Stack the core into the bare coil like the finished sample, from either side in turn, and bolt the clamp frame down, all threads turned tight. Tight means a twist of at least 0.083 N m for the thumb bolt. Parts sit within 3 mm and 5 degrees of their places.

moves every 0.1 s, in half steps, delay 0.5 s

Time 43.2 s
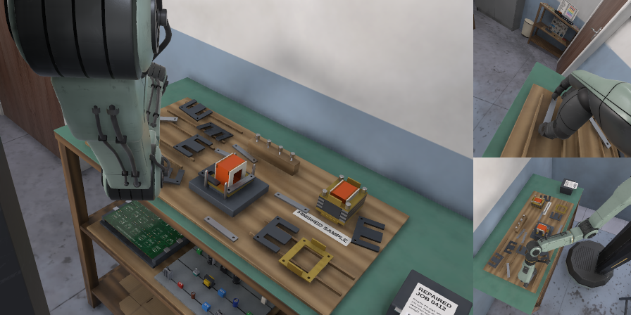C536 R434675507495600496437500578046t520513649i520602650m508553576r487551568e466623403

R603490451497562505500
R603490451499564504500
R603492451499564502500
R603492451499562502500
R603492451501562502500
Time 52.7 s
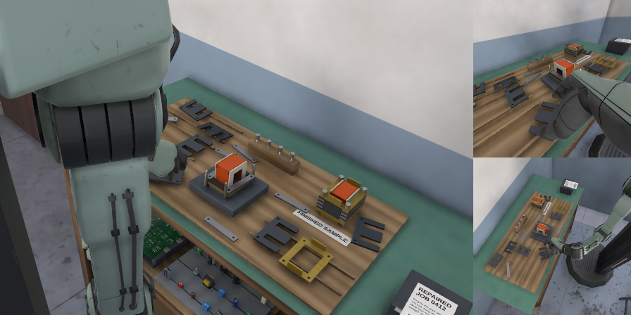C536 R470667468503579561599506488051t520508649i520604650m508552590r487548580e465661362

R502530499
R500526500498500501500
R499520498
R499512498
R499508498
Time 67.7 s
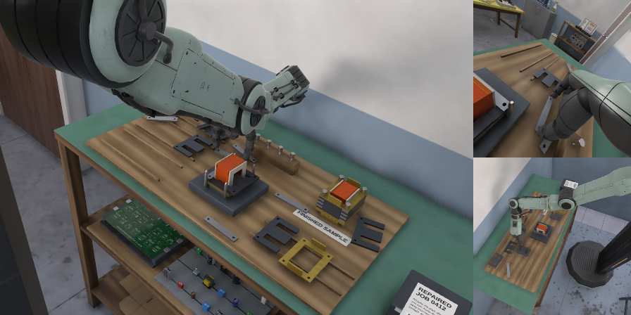C536 R513676501492599489415500552051t519508649i520604650m508552589r487548580e508596424

R498492501
hold
hold
hold
hold
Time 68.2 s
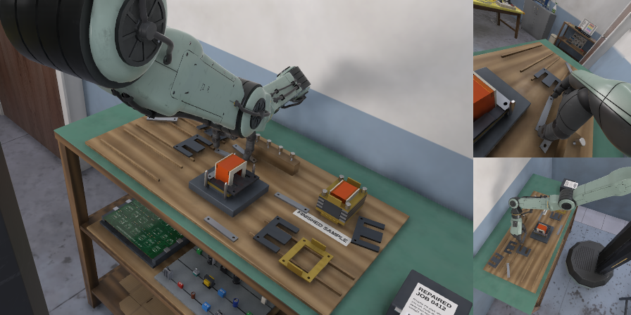C536 R514676501492599489415499552051t519508649i519605650m508552589r487548580e508597423

R500482500503500497500t500502500i500495501
R499466496507500496500t500506500i500491501
R496462493511500493500t500509500i500489501
R495468491514500492500t500511500i501489500
R495478491514500492500t500510500i501489500
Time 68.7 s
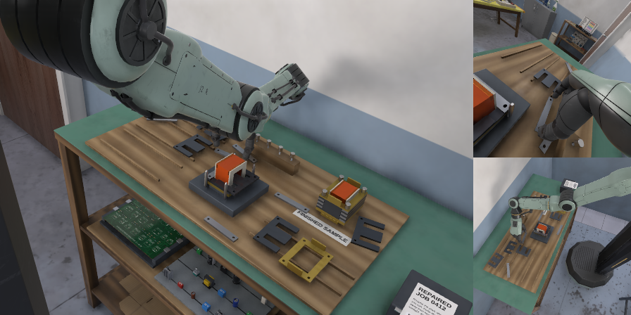C536 R513675501493599488415500553051t519508649i519604649m508552589r487548580e507598422

R496490493t500510500i501489500
Rt500510500i500494500
Rt500506500
Rt501507499i501489498m500500499r500500499
R502502499t500501500i500497500m500500501r499500500
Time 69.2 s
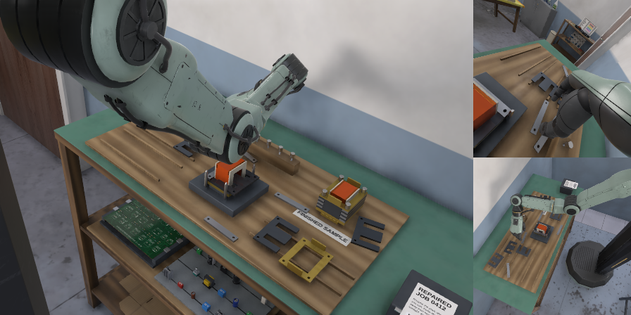C536 R513667500499600497415501553037t519517649i519593650m508552589r487548580e503608415

R502514499t500503500i500499500m500500501r500500501
R502530501t500506499i500496499m500500499r500500499
R501538502t500502500i500501500m500501500r501500500
R501536502m499500500
R500528500m500500501r500500501
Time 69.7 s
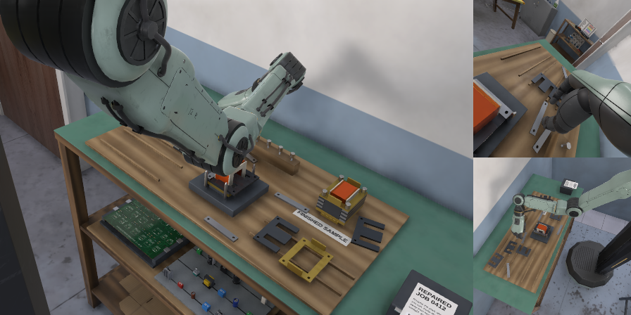C536 R513666500501600500415501553018t519529649i520581650m508552589r487548580e501611412

R500518500
R501512498
R503508497
R507508494
R512506492
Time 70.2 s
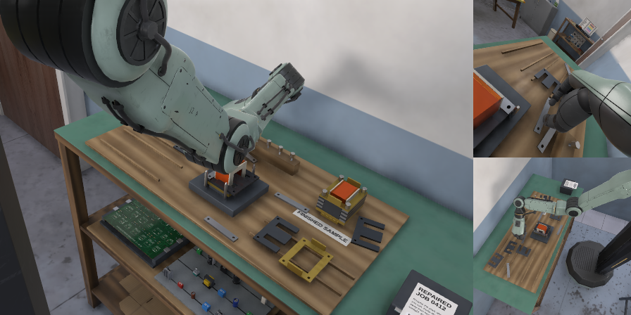C536 R513674500500600499415501553014t519533649i521579650m508553589r487548579e502610413

R512502492
R507494496498500501500
R501482498
R498470501
R496470501
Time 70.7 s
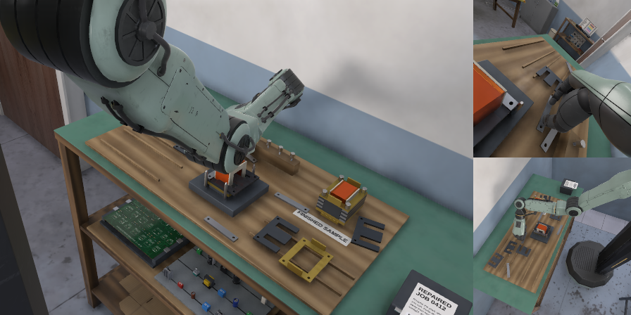C536 R513676499500600500415500553015t519533649i520581650m508553590r487548580e502610413

R498474501
R500486500
hold
hold
R502498506493500504500t500497500i499502500
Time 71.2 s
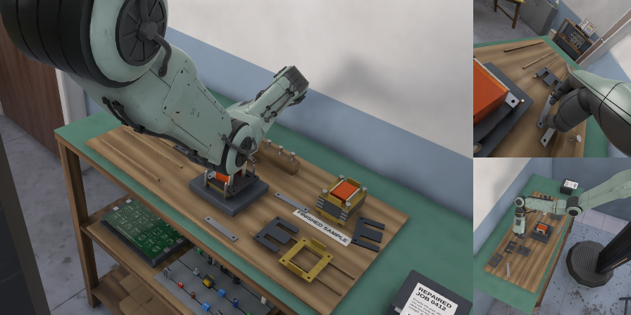C536 R515673499500600500415500553015t519532649i520580650m508553590r487548580e503610412

R503496510486502510500t500493500i499506500
R505498511486502510500t500490500i499509500
R504500507488500508500t500489500i499511500
R503498503493500504500t500489500i500511500
R500498500t500489500i500511500
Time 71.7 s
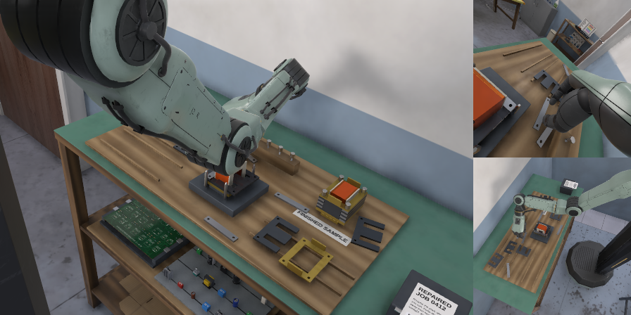C536 R515669499500600499415500553015t519532649i520580650m508553590r487548580e502610412

Rt500489500i500511500
hold
R500502500
R500516500
R499534498500498500500t500499500
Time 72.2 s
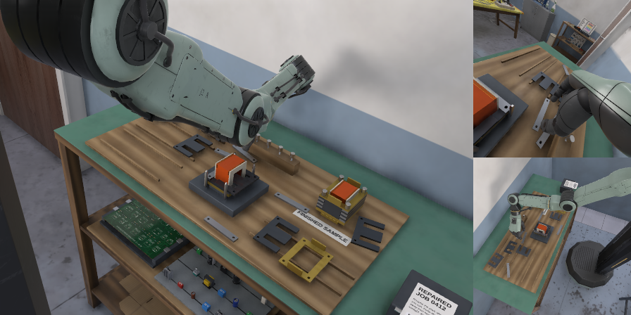C536 R515669500492599488415500553034t519520649i519593650m508553590r487548580e507600421

R499538498
R500532500
R501520502
R500512500
R499512498
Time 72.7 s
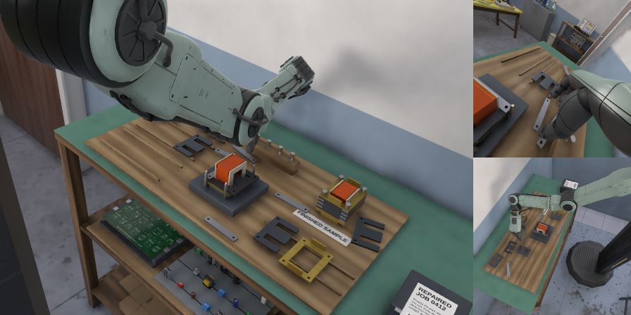C536 R515670500493599488415500553050t519509649i519604650m508553590r487548580e507600421

hold
hold
R500504500
R500496500i500501500
R498492501
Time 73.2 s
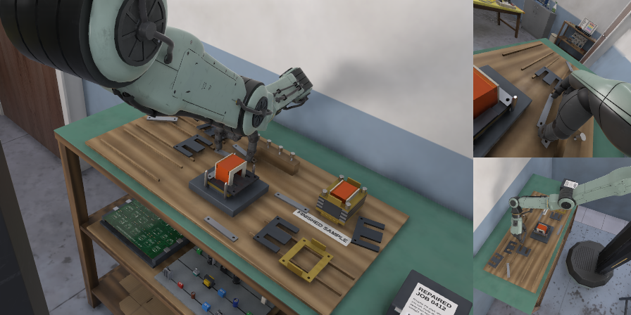C536 R515677500492599489415499553051t519508649i519604650m508552590r487548580e509596423

R498490501
R499492498
hold
hold
hold
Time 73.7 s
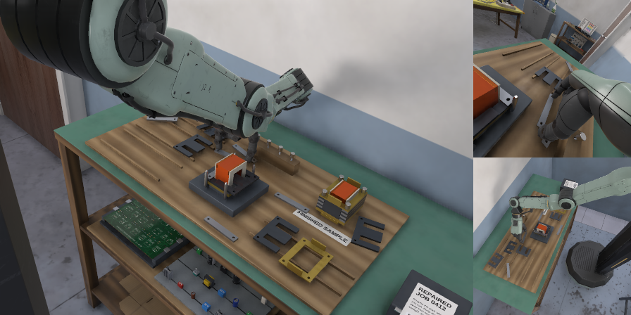C536 R515676500492599489415499553051t519508649i519604650m508552590r487548580e509597422

R500484500503500497500t500503500i500497500
R497466497509500495500t500506500i500494500
R496462493511500495500t500509500i500491500
R495468489512500492500t500511500i500490500
R495476491514500490500t500510500i500489500
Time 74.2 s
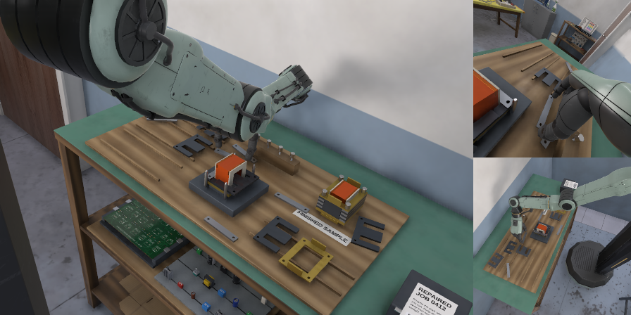C536 R515675500493599488415500553051t519508649i520604650m508552590r487548580e508598422

R496490495t500510500i500489500
Rt500509500i500489500
Rt500509500i500494500
R500500500t500503500i500495500
R500502500i500498500
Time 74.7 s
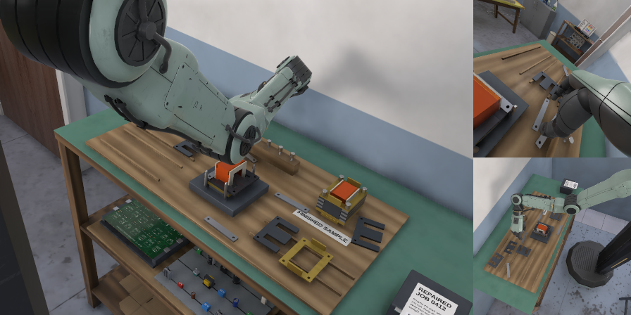C536 R515667499498600497415500553038t519517649i520595650m508552590r487548580e504608414

R500516500t501503499i501494499m500500499r500500499
R500532500t500502500i500499500m499500500r500500499
R500538500t500502500r499500500
R501536502r500500501
R501528502
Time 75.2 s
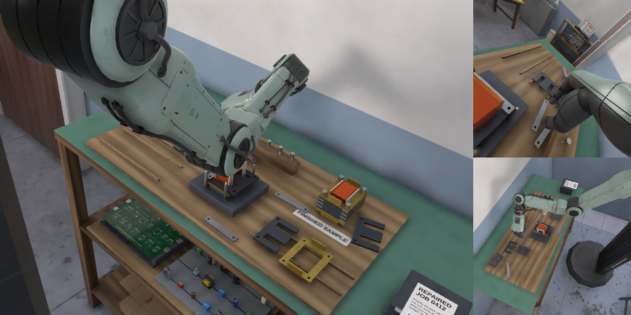C536 R514666499500600500415500553018t519530649i520582650m508552590r487548580e502611411

R500518500500500500500m501500500
R499512498
R501510498
R509510493i500501500
R512508492
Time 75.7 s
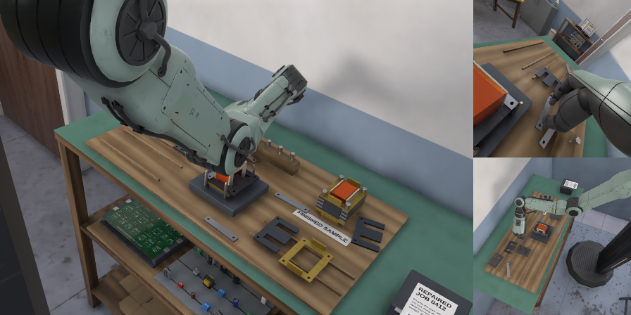C536 R514674499500600500415500553015t519532649i520580650m507552590r486548580e502610412

R512504492
R509496493
R501482498i500498500
R496470501
R496470501500500500500
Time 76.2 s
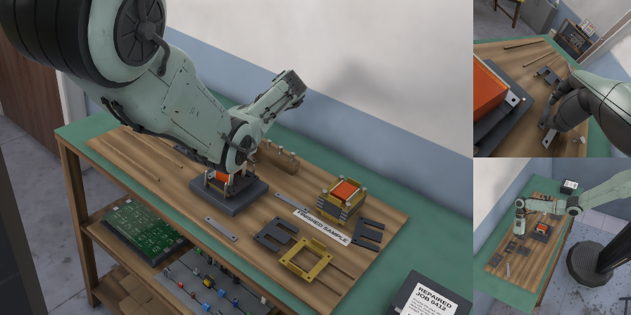C536 R515676499500600500415500553016t519532649i520581650m508552590r487548580e503610412

R500476500
R502486499
hold
hold
hold
